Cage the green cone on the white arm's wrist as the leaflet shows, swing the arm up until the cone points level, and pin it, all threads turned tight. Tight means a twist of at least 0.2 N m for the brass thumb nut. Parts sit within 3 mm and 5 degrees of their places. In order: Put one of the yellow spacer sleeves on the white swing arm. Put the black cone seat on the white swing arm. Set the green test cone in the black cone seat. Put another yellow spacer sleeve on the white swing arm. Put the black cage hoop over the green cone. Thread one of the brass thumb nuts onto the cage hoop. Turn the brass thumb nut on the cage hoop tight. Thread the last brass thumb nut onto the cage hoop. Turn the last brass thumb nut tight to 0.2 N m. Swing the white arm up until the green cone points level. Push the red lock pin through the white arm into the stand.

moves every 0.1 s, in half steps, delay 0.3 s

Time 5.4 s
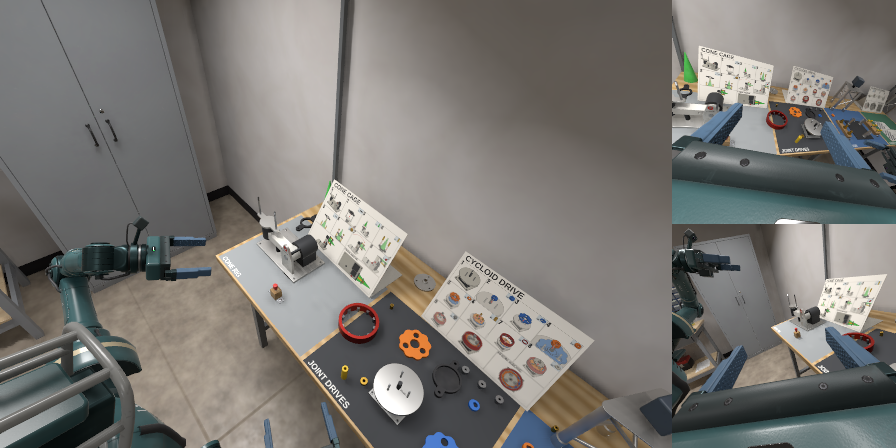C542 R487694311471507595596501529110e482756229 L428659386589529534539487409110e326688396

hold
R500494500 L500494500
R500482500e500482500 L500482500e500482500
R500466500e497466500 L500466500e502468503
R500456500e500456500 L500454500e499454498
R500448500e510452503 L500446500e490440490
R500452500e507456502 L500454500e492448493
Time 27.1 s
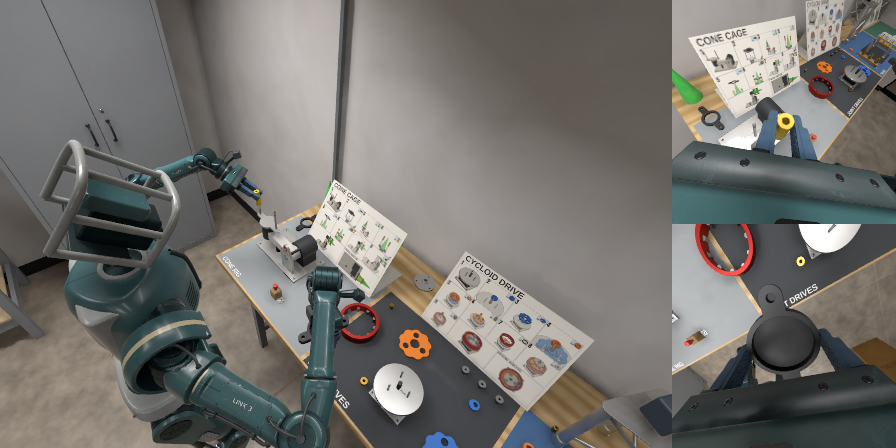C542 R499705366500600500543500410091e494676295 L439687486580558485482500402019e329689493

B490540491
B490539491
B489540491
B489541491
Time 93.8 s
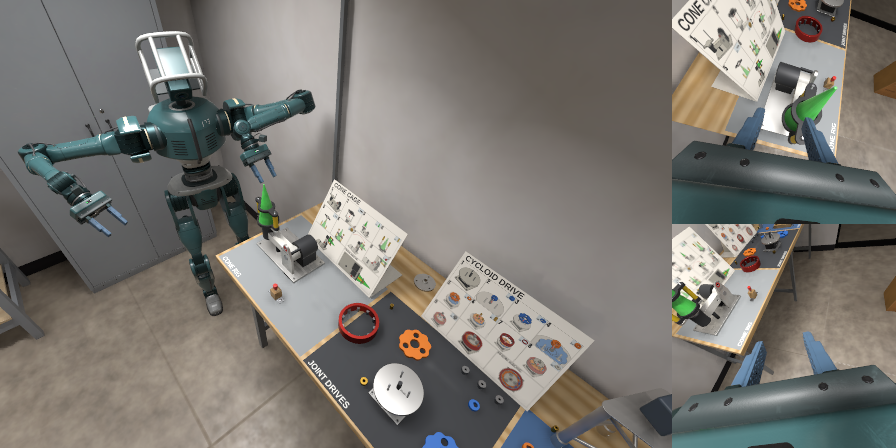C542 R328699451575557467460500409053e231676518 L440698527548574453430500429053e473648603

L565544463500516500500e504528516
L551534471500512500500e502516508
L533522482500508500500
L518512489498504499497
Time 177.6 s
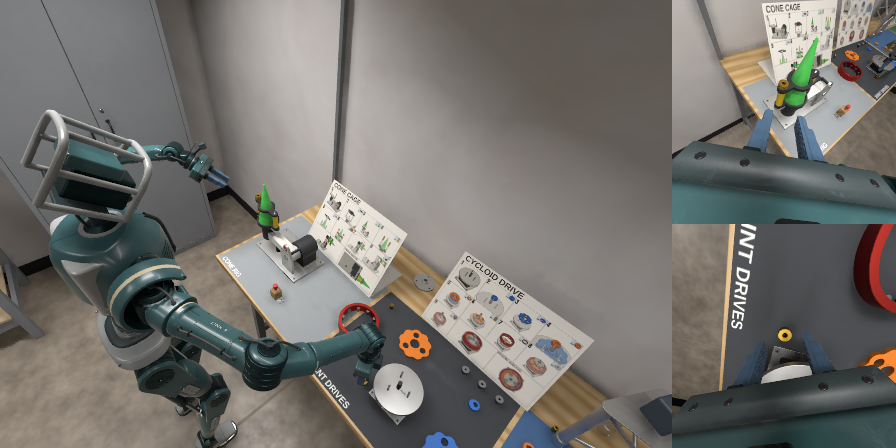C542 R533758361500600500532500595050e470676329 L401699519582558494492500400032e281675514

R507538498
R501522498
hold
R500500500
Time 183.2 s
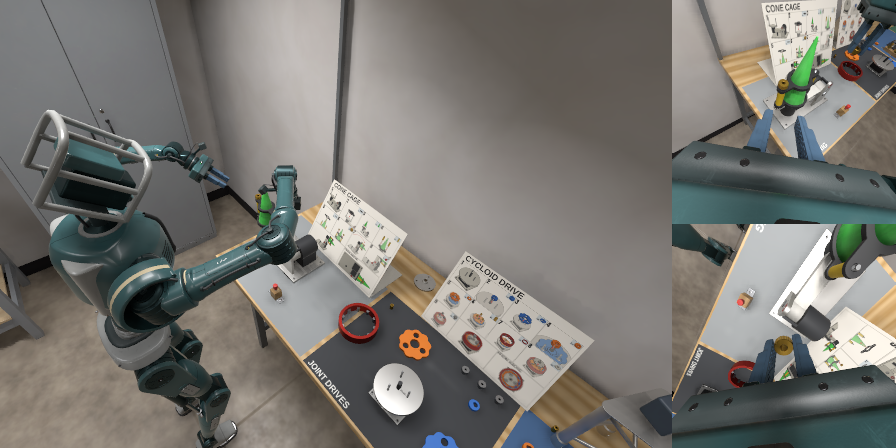C542 R465707473500600500497500600024e468653397 L400699519581558494492500400032e281675514

R458506569
R472516549501496498500
R487518525
R495518509
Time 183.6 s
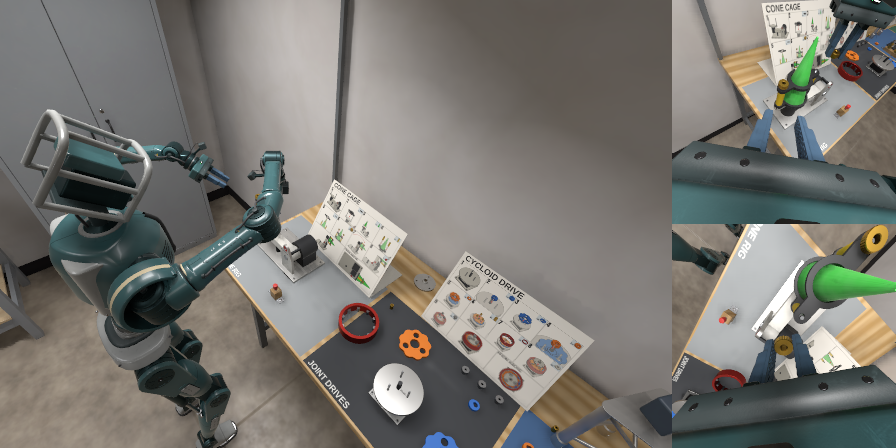C542 R453706492500600500492500600024e455655417 L400699519581558494492500400032e281675514

R500512503
R500506500
hold
hold
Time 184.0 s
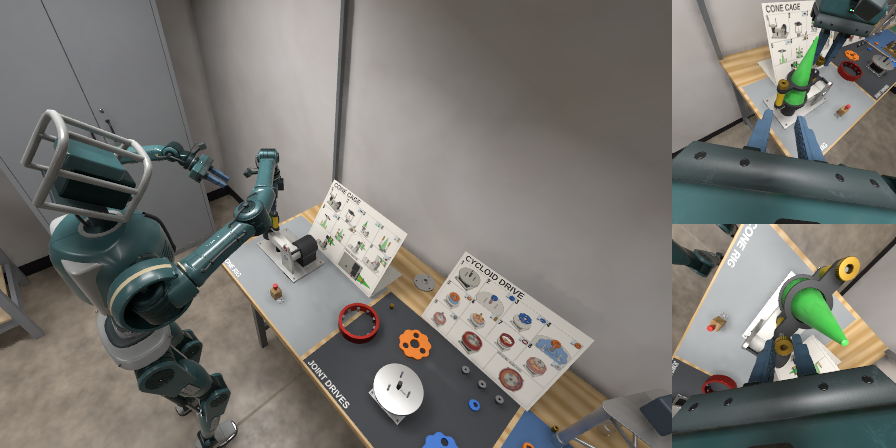C542 R448709499501600501491499600024e449658423 L400699519581558494492500400032e281675514

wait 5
R500502500
R503506497500500503500
R504508495
R504508495500500503500
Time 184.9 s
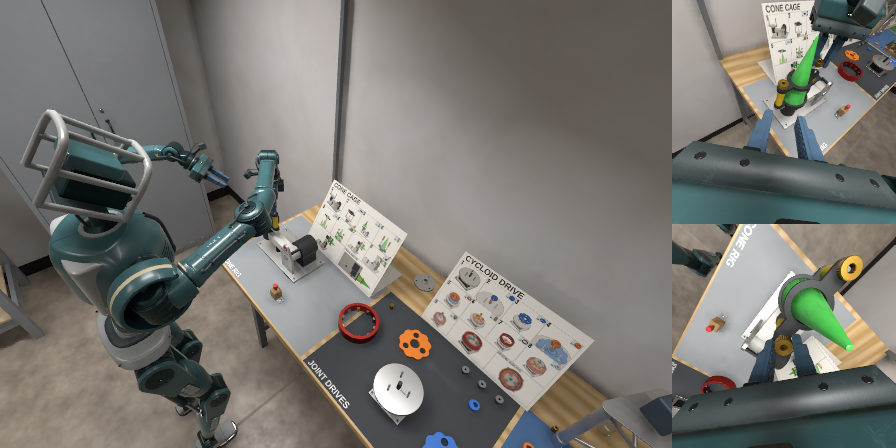C542 R448710499501600501490499600024e449658423 L400699519581558494492500400032e281675514

R503510497499498502500
R503512497499498502500
R500512497499500502500
R501510498
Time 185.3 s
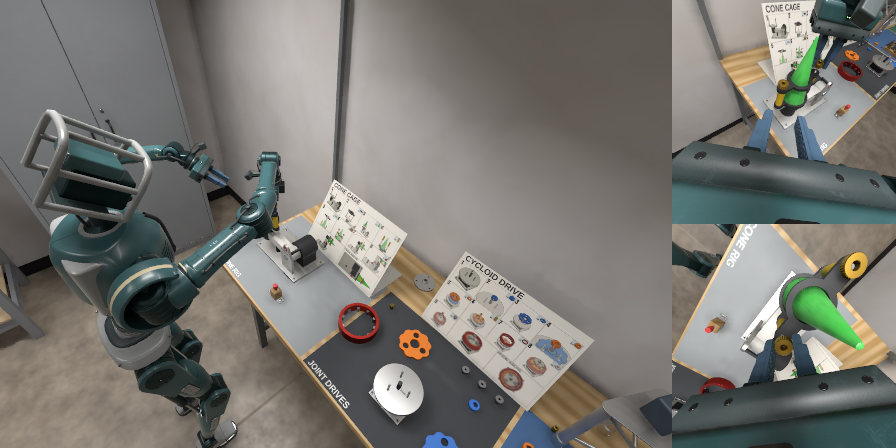C542 R449712498499600501490499600024e450659422 L401699519581558494492500400032e281675514

R500508500
hold
hold
R500502500500542500500
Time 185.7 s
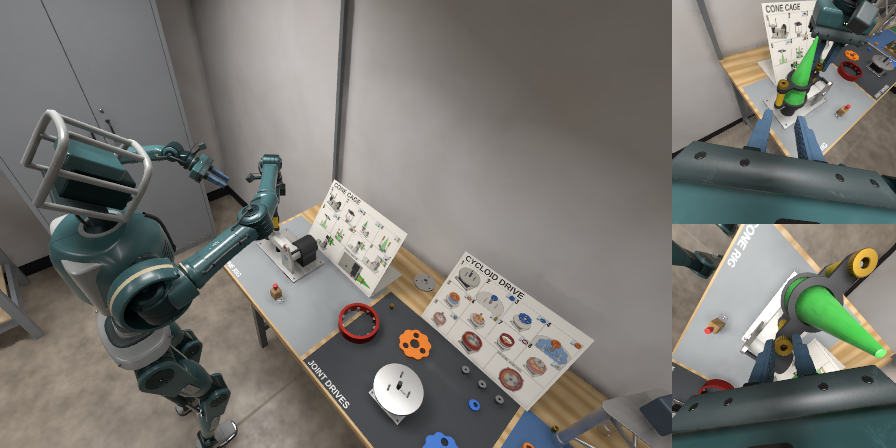C542 R449714498498600500490500599024e451660422 L400699519581558494492500400032e281675514

R502502501498584499500
R502502501497596500500
R502502501497598500500
R502502501498598499500
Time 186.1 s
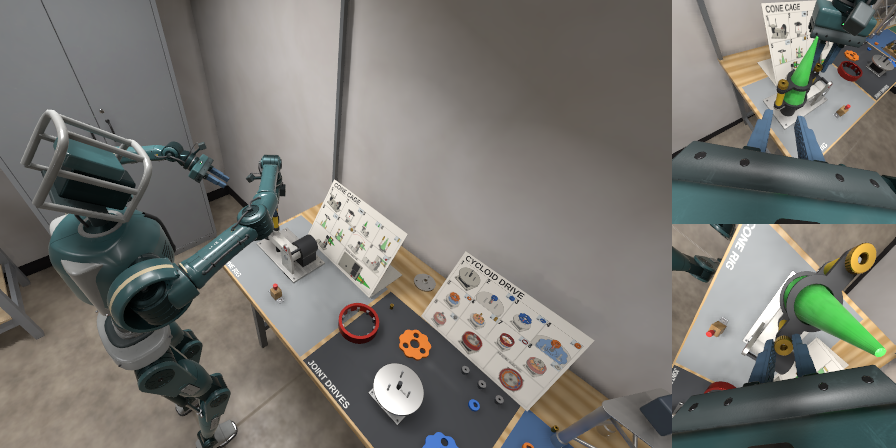C542 R449714498498600500503500600024e451660422 L400699519582558494492500400032e281675514

R502502501498598499500
R502502501497600500500e494488500
R502502501497600500500
R502502501497598500500
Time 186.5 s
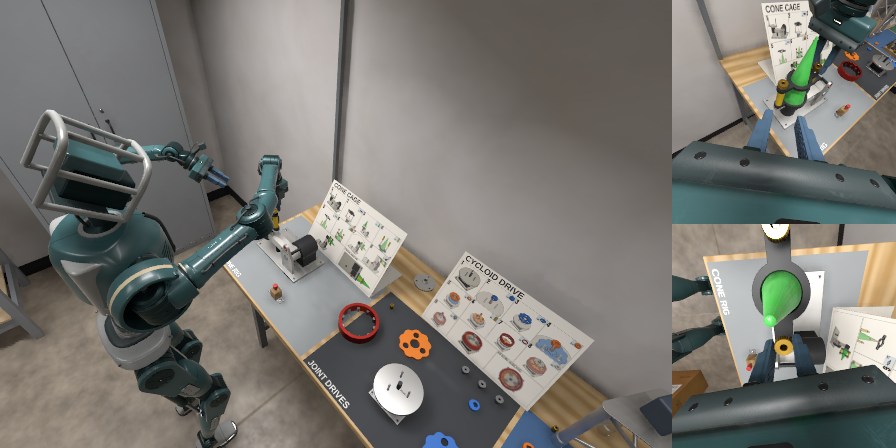C542 R449714497498600500562501578024e450659422 L400699519582558494492500400032e281675514

R502502501497594500510
R502502501498562499507
R499500502500520500500
R498498499502464501500
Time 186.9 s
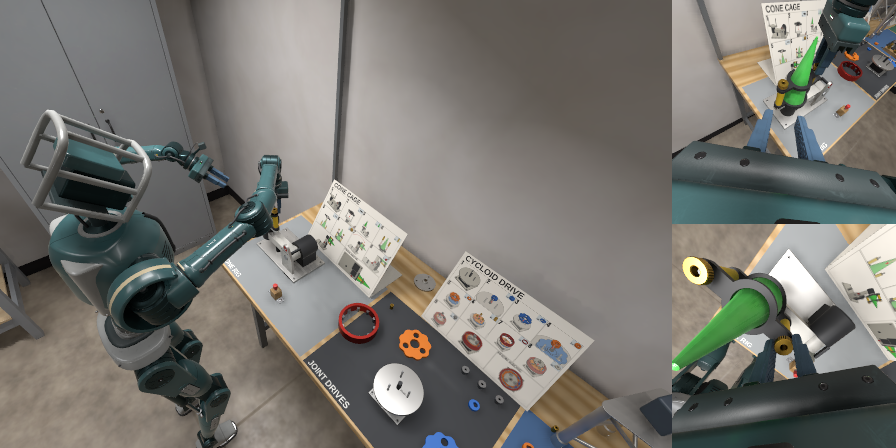C542 R449715497498600500600502506024e450657422 L400699519582558494492500400032e281675514

R500500500502420501500
R500502500503402500500
R500500500503398500500
R500498500503398500500
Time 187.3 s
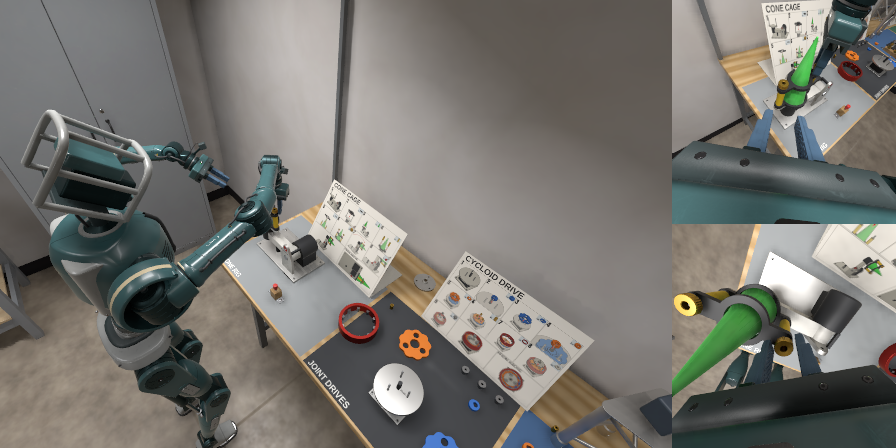C542 R449715498498600500599502483031e450657422 L400699519581558494492500400032e281675514

R500500500503400500500
R500502500501400498500
R500500500501398498500
R500500500502398501500
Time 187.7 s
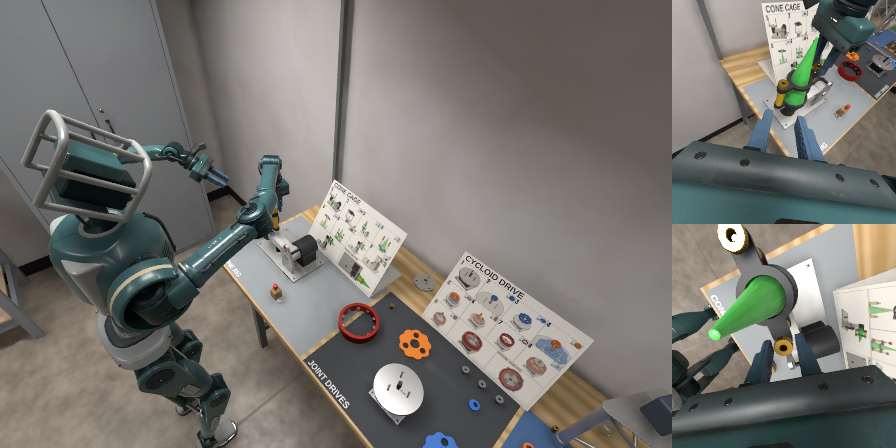C542 R449715498498600501579501562031e450659422 L400699519582558494492500400032e281675514

R500500500502414501486
R500500500500484500500
R500500500498558499500
R500500500497594500500
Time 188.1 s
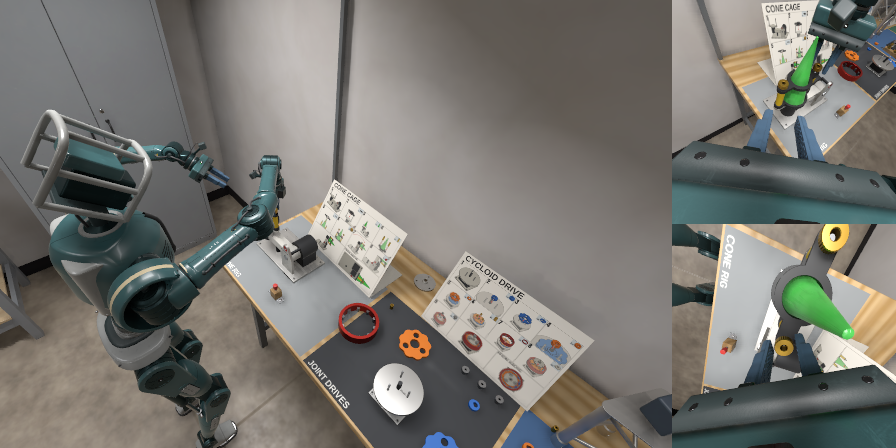C542 R449715498498600501514500599031e451661422 L400699519582558494492500400032e281675514

R500500500497600500500e496490499
R500500500497598500500
R500500500497600500490
R500500500497598500500
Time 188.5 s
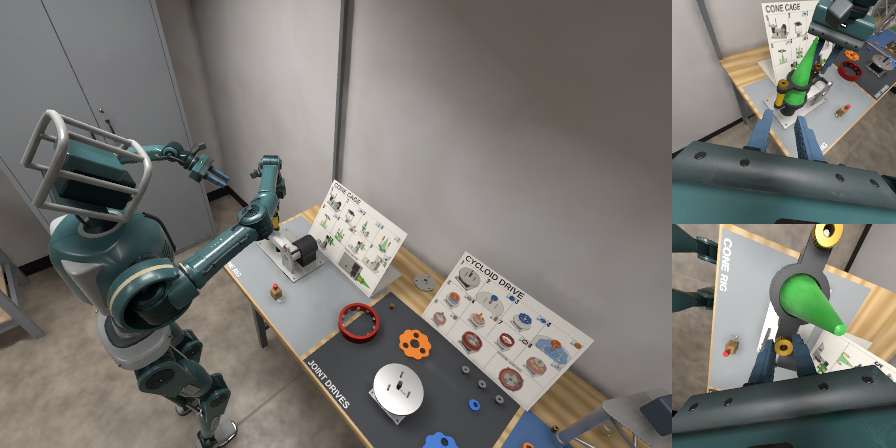C542 R449715497498600500537500593024e451660422 L400699519582558494492500400032e281675514

R500500500497600500500
R502500501497600500500
R502498501497594500500
R502498501500556500500
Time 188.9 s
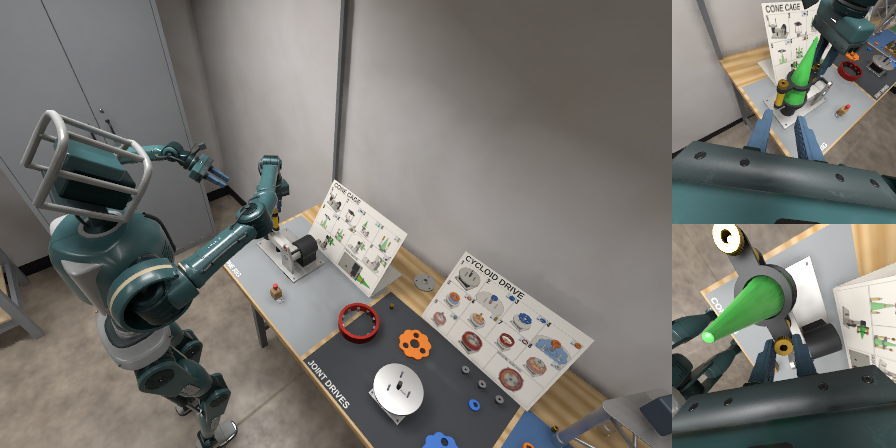C542 R449715497498600500591502542024e450659422 L400699519581558494492500400032e281675514

R502498501500520500500
hold
hold
R502498501500502500510
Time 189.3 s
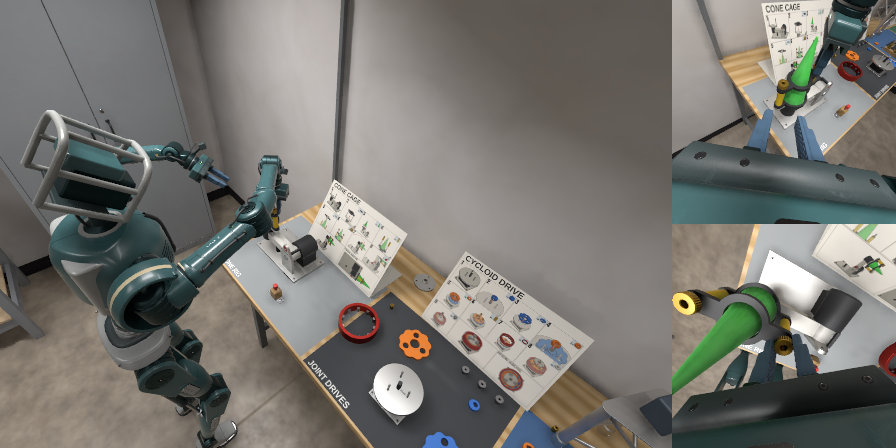C542 R449715497498600500598502482024e450658422 L400699519582558494492500400032e281675514

R502498501500498500507
R500500500500462500500
R500502500503420500500
R500502500503400500500
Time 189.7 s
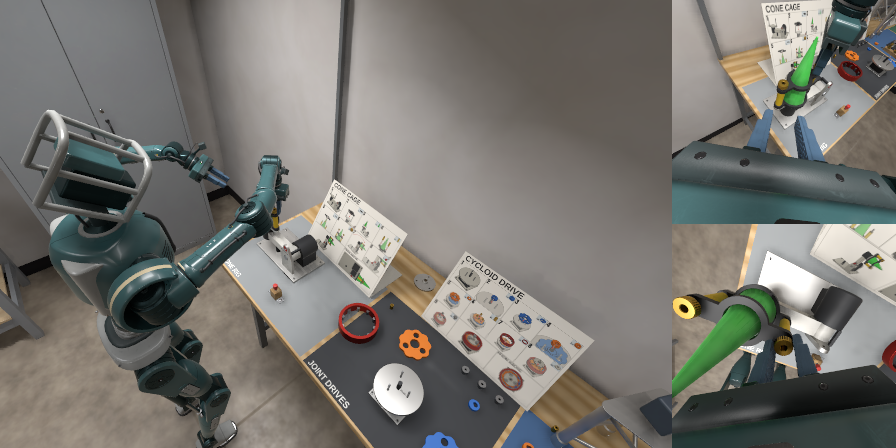C542 R449715497498600500598502479030e450658422 L400699519582558494492500400032e281675514

R500500500502400501500
R500500500502400501500
R500500500502398501500e499500502
R500500500503400500500
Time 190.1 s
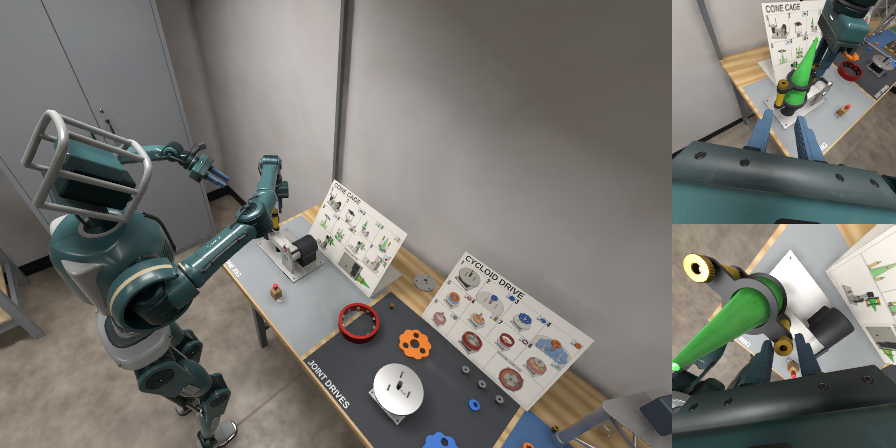C542 R449715498498600500596502528031e450659422 L400699519582558494492500400032e281675514

R500500500503398500500
R500502500502398501500
R500500500502412501486
R500500500500484500500
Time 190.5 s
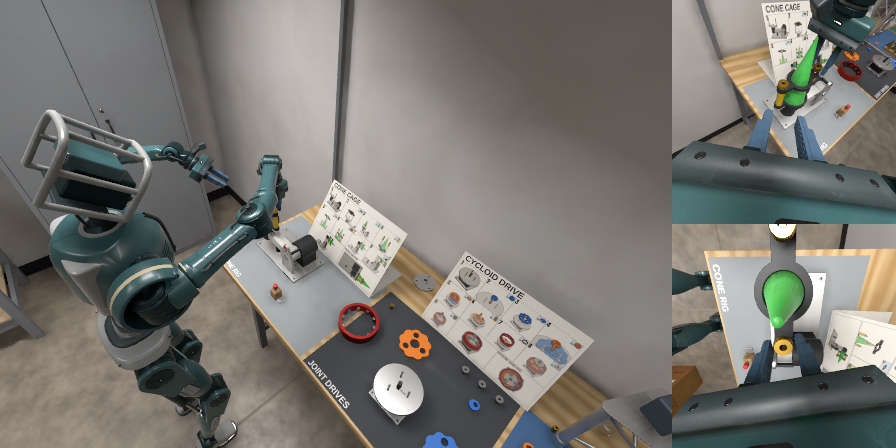C542 R449715498498600500558501581031e450659422 L400699519582558494492500400032e281675514

R501500498498560499500
R500500500498594499500
R500500500497600500500
R500500500497600500500
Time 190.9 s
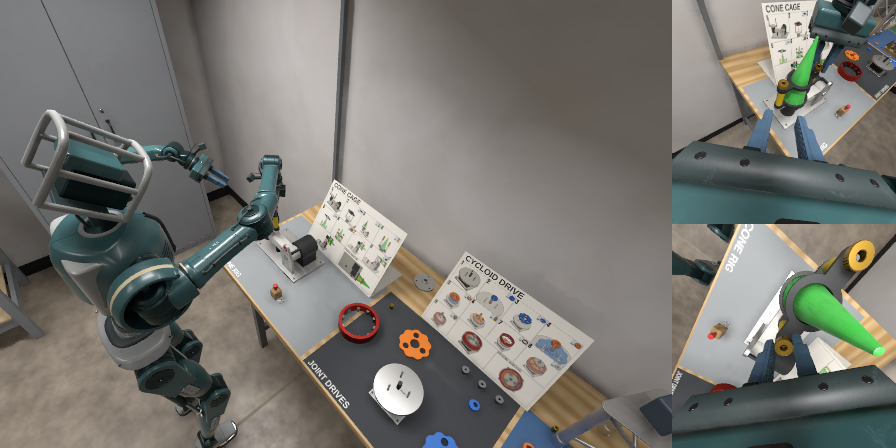C542 R449715498497600500502500600024e450660422 L400699519581558494492500400032e281675514

R500500500497600500490
R500500500497600500500
R500500500497598500500
R502500501497600500500e493484499
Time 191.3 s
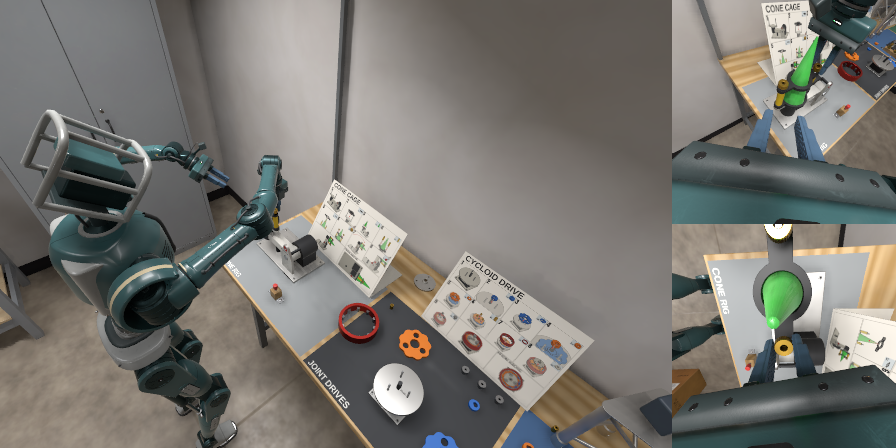C542 R449715498498600500568501573024e450659422 L400699519581558494492500400032e281675514

R502500501498594499510
R502500501498560499507
R500500500499520502500
R500500500500466500500
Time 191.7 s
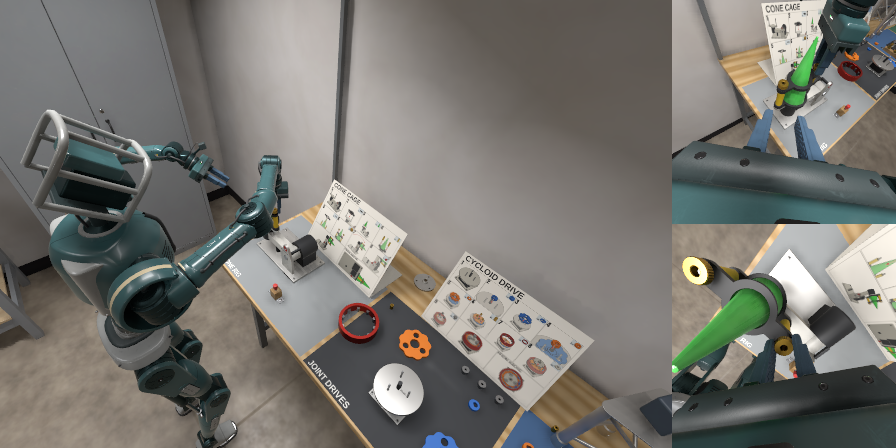C542 R449715497498600500600502506024e450657422 L400699519582558494492500400032e281675514

R498500499503420500500
R498500499502402501500
R501500498502400501500
R500500500503398500500
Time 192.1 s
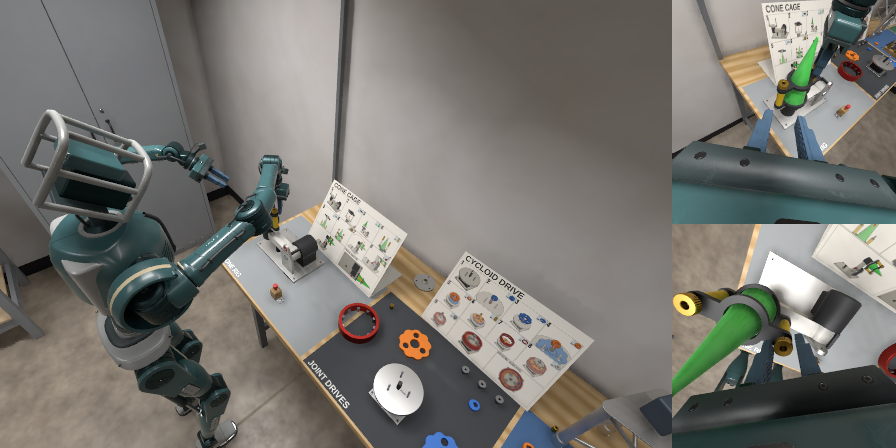C542 R449715498498600500600502491031e449657422 L401699519581558494492500400032e281675514

R500500500503398500500
R500500500502398501500
R500500500502400501500
R500502500503400500500
